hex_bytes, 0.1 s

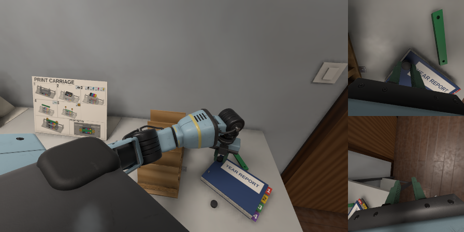R 471 523 -10, 37 87 33, 17 29 -94, 30. L 197 569 423, 0 100 -1, 94 0 -34, 24. Base. Head 40 38. Camera 619, 0 62 78, 100 0 0

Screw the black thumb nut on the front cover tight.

800800800800800800B9580C808800815801A73FFC800800800800800
